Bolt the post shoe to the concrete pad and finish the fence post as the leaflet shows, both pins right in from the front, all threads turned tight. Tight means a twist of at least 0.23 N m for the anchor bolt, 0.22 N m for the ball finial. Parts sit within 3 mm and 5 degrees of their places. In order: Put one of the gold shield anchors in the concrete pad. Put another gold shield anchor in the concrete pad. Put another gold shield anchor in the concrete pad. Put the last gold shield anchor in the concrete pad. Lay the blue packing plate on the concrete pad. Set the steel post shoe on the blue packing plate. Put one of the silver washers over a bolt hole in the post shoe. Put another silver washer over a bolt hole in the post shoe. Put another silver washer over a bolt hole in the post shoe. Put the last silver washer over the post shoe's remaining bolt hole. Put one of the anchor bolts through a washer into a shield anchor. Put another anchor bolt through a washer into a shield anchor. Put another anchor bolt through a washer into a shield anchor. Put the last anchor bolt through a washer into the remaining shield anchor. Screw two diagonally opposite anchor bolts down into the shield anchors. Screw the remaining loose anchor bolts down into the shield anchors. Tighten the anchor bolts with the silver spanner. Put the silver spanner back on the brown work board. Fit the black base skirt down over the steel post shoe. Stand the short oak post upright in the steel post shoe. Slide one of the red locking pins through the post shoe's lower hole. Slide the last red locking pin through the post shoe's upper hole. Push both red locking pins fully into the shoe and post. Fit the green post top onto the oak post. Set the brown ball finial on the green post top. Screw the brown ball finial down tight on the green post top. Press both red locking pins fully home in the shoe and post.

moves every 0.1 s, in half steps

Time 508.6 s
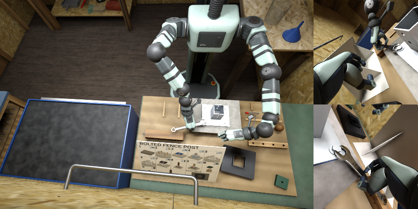C566 R526762323500600497522497402007t515525591i515550593m505538553r492535547e484671392 L566744303466594498594534506019t514483591i514438592m505464562r492466555e621698371

R506498511500504503500
R505498507
R503498505500502500500
R502498510500506500500
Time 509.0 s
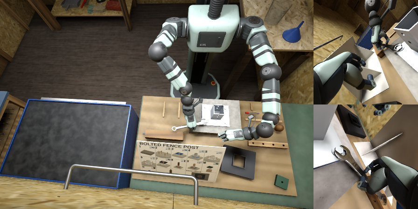C566 R527762324499600498519498402007t515525591i515550593m505538553r492536547e486670392 L566744303466594498594534506019t514483591i514438592m505464562r492466555e621698371

R500498513498512499500
R500496516500516500500
R500496518500520500500
R499496523500526500500
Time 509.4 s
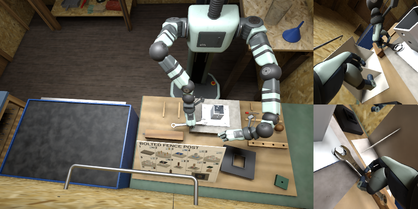C566 R527762327499600498508498400007t515525591i515550593m505538553r492536547e487669392 L566744303466594498594534506019t514483591i514438592m505464562r492466555e621698371

R500496524500530500500
R500498524499532502500
R502498525499532502500
R503498527500532500500
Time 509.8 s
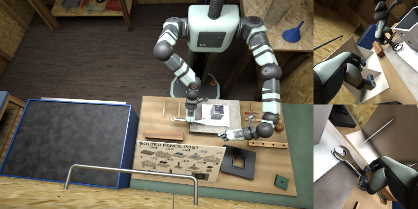C566 R527762332498600498484498401007t514525591i515550593m505538553r492536547e493668391 L566744303466594498594534506019t514483591i514438592m505464562r492466555e621698371

R503496527500532500500e529508491
R503498521500524500500
R504498514500516500500
R502498510
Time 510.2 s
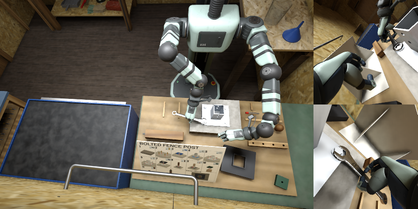C566 R527762336498600498467498406007t514525591i515550593m505538553r492536547e498669390 L566744303466594498594534506019t514483591i514438592m505464562r492466555e621698371

R500498506500504500500 L499498507
hold
hold
R504498511500510500500t501508496i502491495r500501500
